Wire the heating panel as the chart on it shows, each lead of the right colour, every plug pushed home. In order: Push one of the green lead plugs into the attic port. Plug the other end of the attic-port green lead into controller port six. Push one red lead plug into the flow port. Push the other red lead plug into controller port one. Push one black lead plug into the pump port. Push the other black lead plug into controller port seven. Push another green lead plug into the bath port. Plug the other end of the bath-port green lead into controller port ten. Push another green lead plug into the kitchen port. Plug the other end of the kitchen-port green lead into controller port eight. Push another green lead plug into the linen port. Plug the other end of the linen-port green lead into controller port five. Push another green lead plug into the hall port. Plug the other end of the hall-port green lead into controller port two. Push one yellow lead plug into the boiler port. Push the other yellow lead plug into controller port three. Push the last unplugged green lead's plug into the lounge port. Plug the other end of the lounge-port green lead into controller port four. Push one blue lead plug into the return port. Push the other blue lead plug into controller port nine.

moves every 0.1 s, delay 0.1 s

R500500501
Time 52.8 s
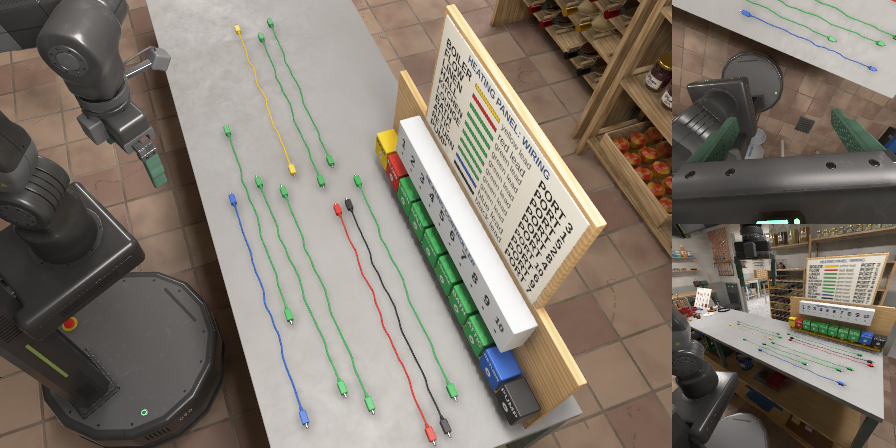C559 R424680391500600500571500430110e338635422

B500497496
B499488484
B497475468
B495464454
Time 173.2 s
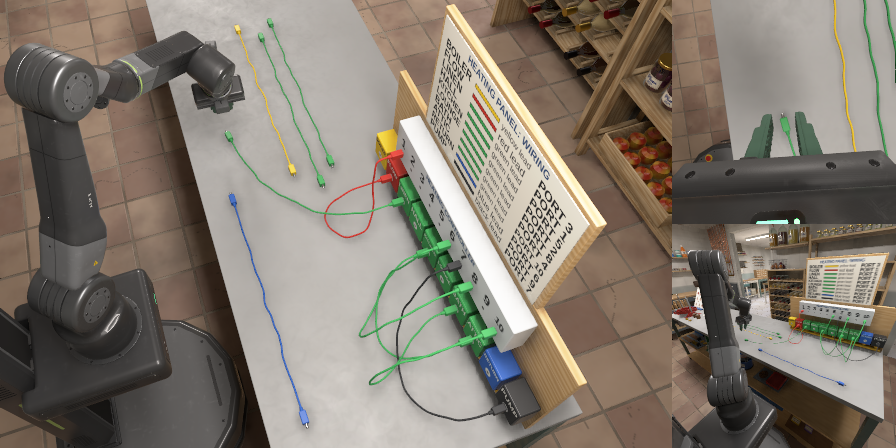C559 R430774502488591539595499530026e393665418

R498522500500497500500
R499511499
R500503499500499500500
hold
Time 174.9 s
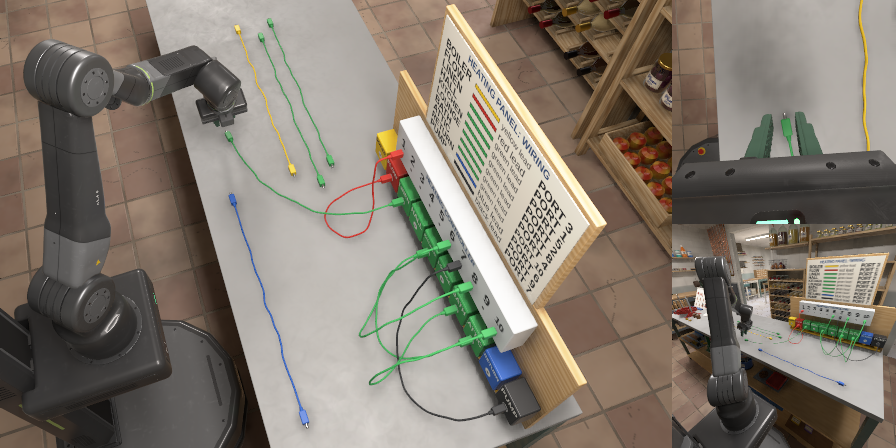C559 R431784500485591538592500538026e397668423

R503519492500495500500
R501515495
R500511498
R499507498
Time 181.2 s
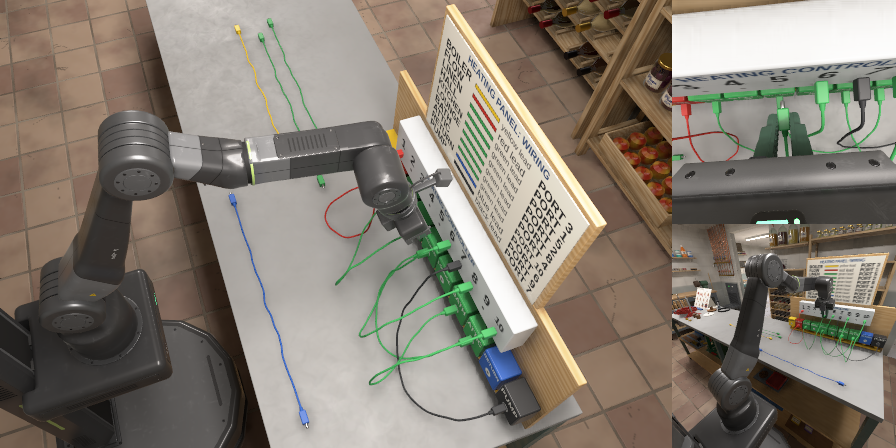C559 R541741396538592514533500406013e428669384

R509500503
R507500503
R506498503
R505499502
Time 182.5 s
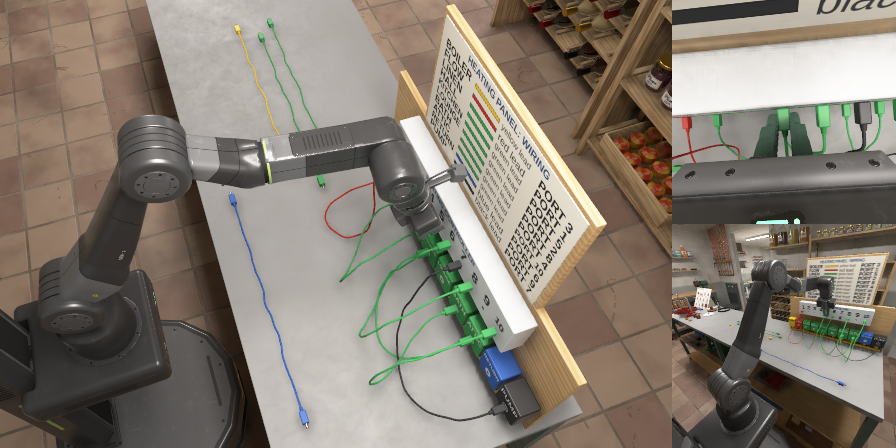C559 R547741398538592513532500405013e433672386

hold
hold
R498498499
R494491498
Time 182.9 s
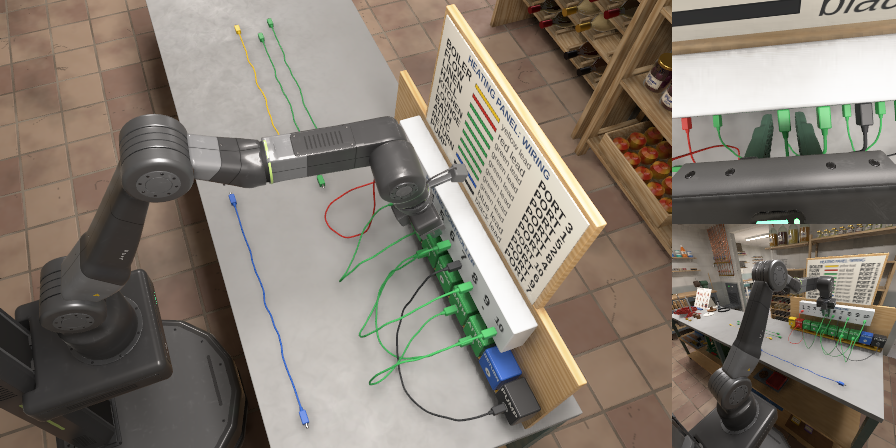C559 R547742398538592513533500405026e433672386

R489484497
R479476495
R469474495500503499500
R459485508501512498500
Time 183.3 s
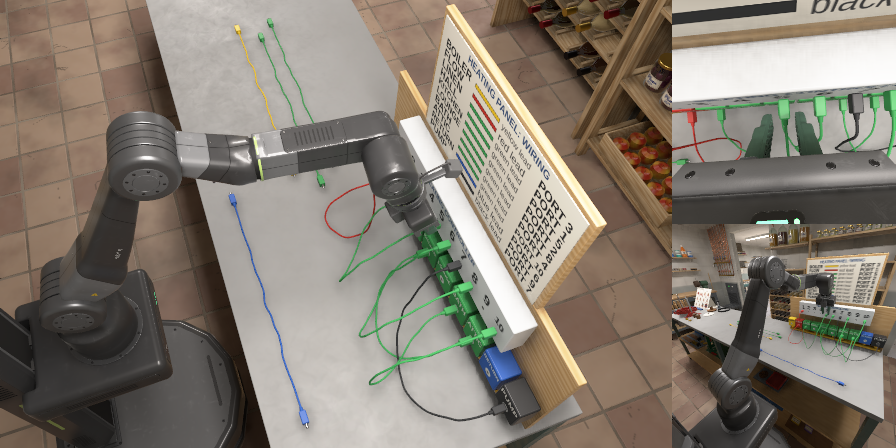C559 R541734396539591513532500405026e424666384

R452501523501520497500
R452513533500525497500
R453517535500527496500
R454519535500527496500
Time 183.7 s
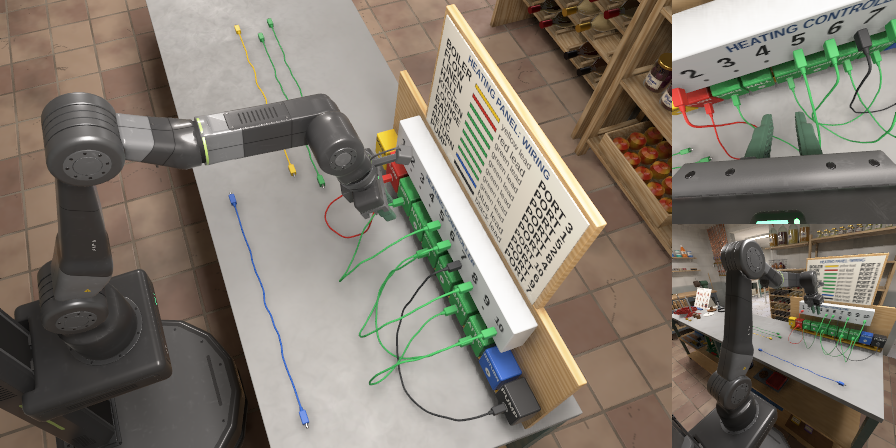C559 R521736407545589500501500400026e406659388

R455519535500527496500
R459521537499528496500
R464522541499528496500
R475524546499529496500
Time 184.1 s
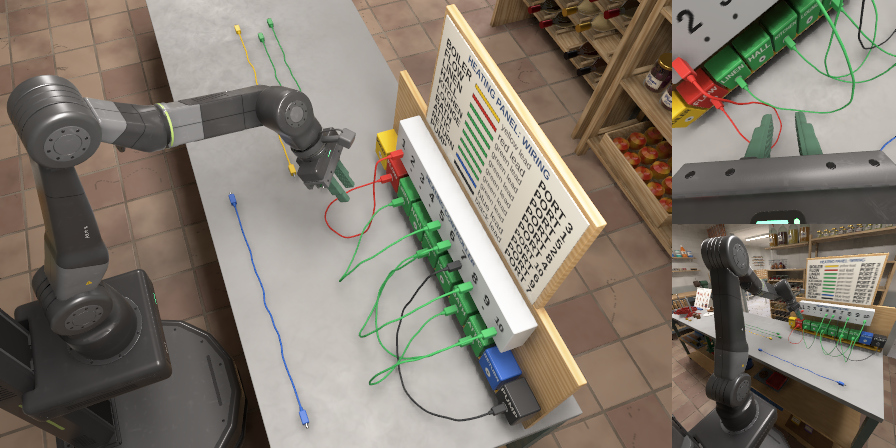C559 R502745423547586480461500408026e401659396

R484526549498530496500
R489527551498530497500
R489527551498529497500
R488529549497528498500
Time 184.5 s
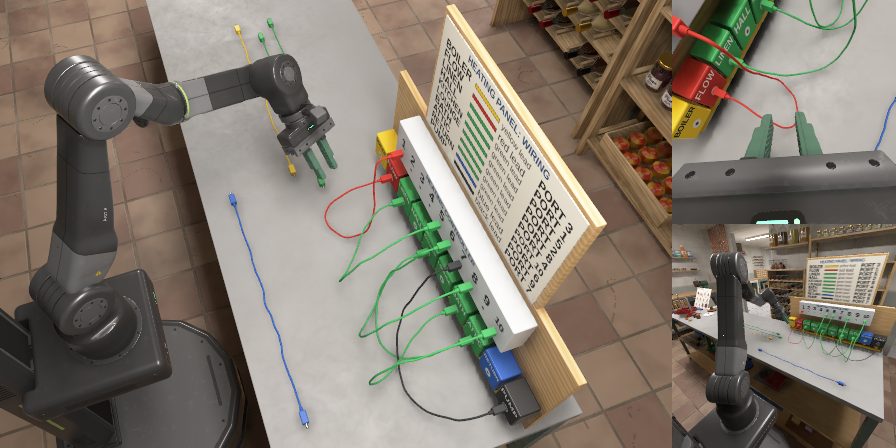C559 R495757447536582455422500438026e411671419

R489533545497526498500
R492537531498520498500
R495538515498513499500
R497532504499508500500
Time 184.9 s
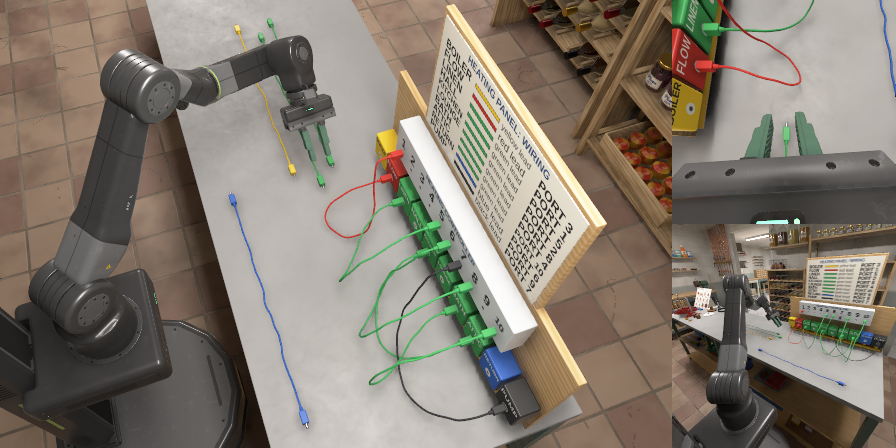C559 R492771462523579443407500463026e419688437

R499523500500504500500
R500512498
hold
hold
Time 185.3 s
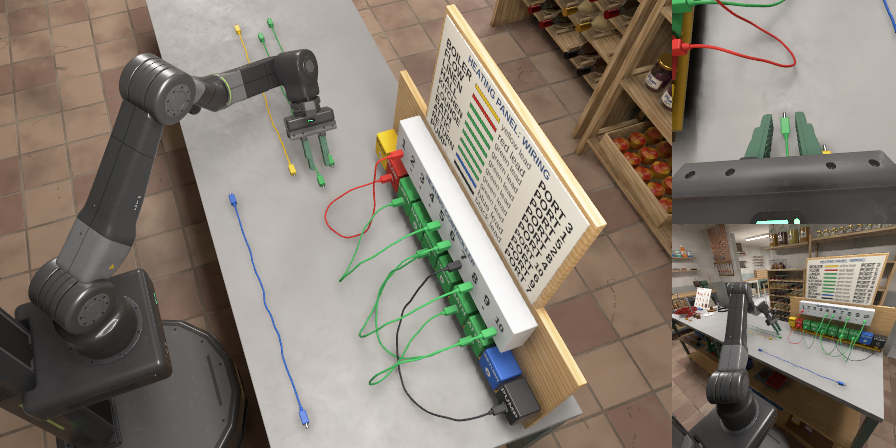C559 R491780462520579442405500468026e421692440

hold
R499499499
hold
R500499498
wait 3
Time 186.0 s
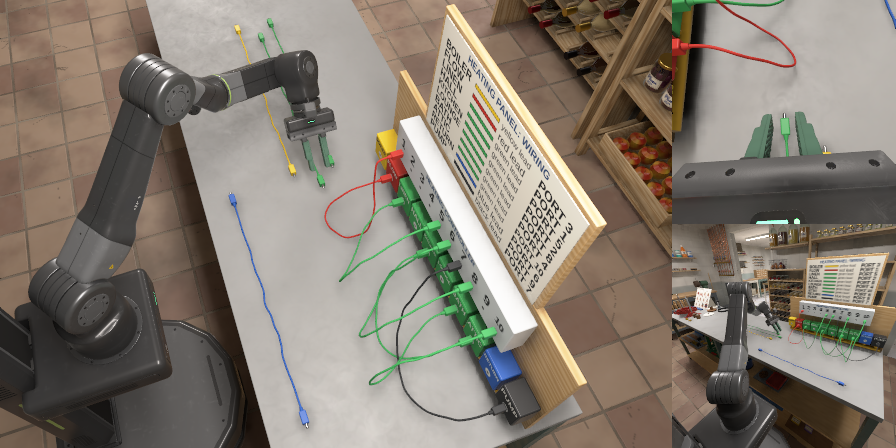C559 R491780462520579442405500468026e421691439

R499506499
R500513499
R500519500
R500520500
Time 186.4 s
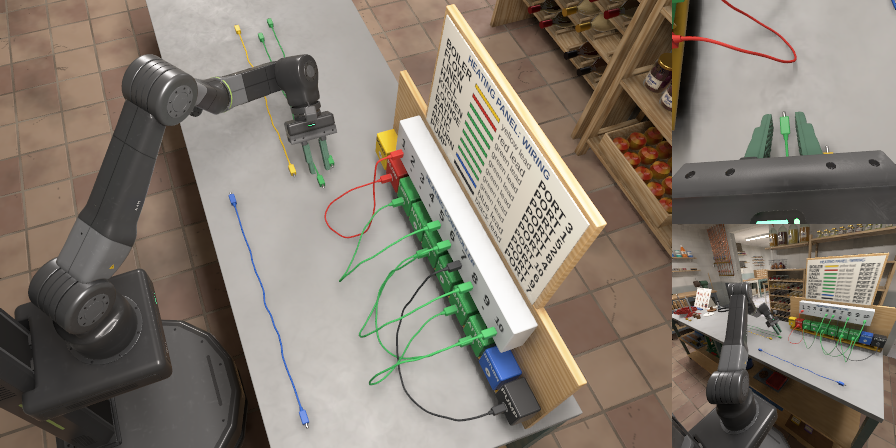C559 R492785462520579442405500468026e422694441

R500518499
R500514499
R500510499
R499507499
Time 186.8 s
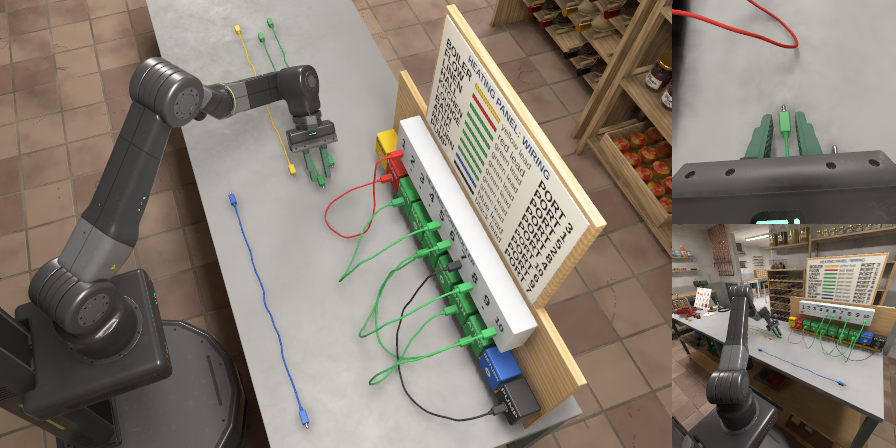C559 R492792462520579442405500468026e424697443

hold
hold
R500499499500500500474
hold
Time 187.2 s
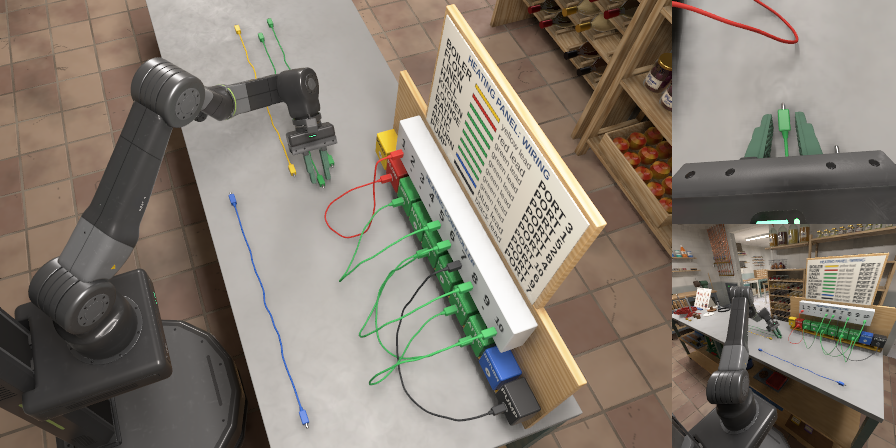C559 R492793462520579442405500468026e424697443

hold
hold
hold
hold
R499485499501499500500
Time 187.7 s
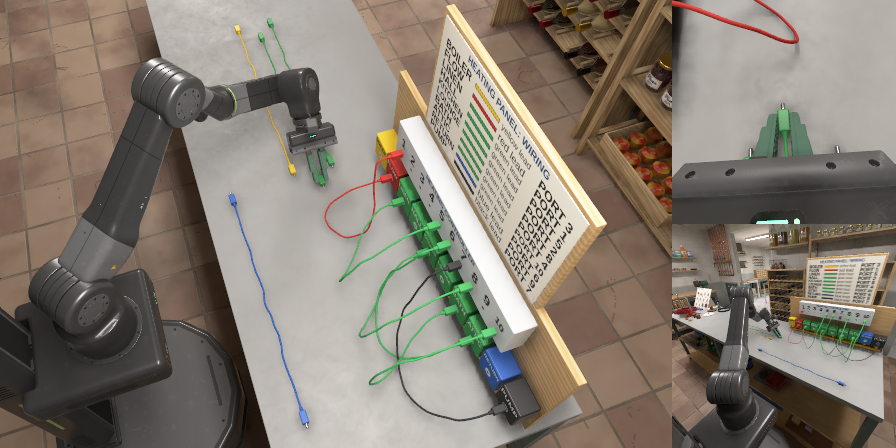C559 R492793462520579442405500468013e424697443

R499470499500498500500
R499454497500496500500
R500446494500493500500
R502448482500486500500
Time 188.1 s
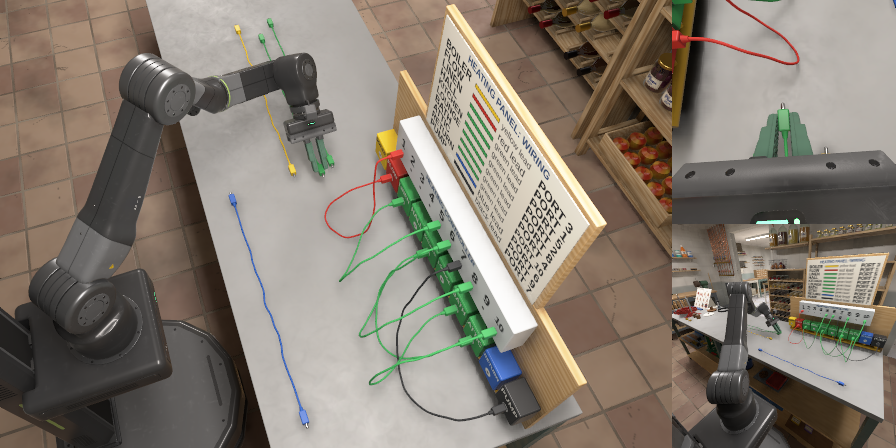C559 R492775461524579444408500461013e419688437

R505456470499478500500
R506466462500473499500
R506474459500471499500
R505478457500470500500
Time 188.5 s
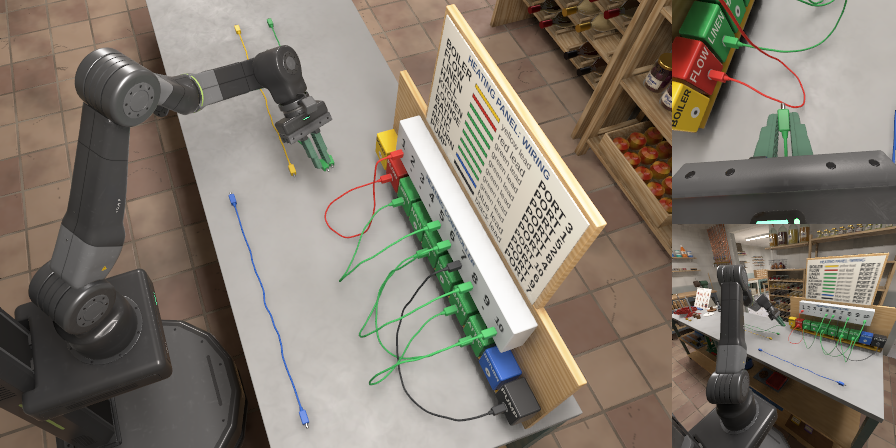C559 R494760447544579456429501430013e409670418

R505479458500470500500
R505478459500470500500
R505480460500470500500
R511489461500470500500
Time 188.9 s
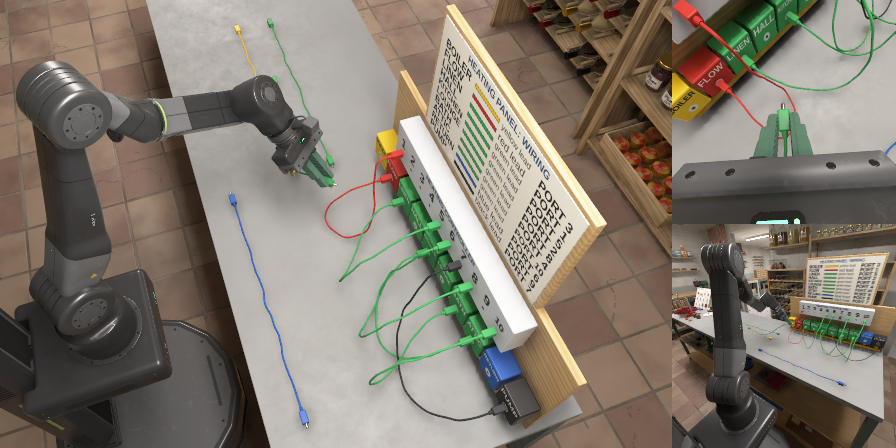C559 R497751429558579480467500405013e398658396

R520502464500470500500
R531519471500472500500
R539530476500474499500
R539532482500478501500
